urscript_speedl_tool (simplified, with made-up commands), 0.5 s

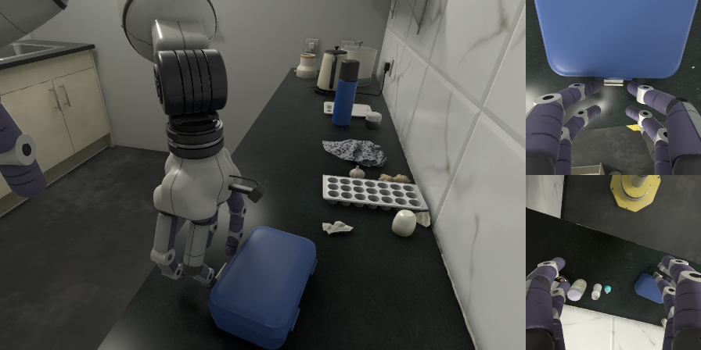R -220 143 110, 0 100 0, -9 0 100, 202, tips 29 -117 235, 29 116 235, -29 116 235, -29 -116 235. L -97 451 433, 0 100 1, -38 0 -93, 58, tips 29 42 234, 29 -42 234, -29 -41 234, -29 42 234. Camera 493, 1 52 86, 100 -3 0

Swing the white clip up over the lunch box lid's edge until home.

right: speedl(in_tool([0.000, 0.000, 0.000, 0.00, 0.00, 0.00]), a=5)
right: rq_move(0)
right: set_thumb([0.000, 0.000, 0.000])
right: set_index([0.000, 0.000, 0.000])
right: set_middle([0.000, 0.000, 0.000])
right: set_ring([0.000, 0.000, 0.000])
left: speedl(in_tool([0.006, 0.000, 0.039, 0.00, 0.00, 0.00]), a=5)
left: rq_move(182)
left: set_thumb([0.000, 0.000, 0.000])
left: set_index([0.000, 0.000, 0.000])
left: set_middle([0.000, 0.000, 0.000])
left: set_ring([0.000, 0.000, 0.000])
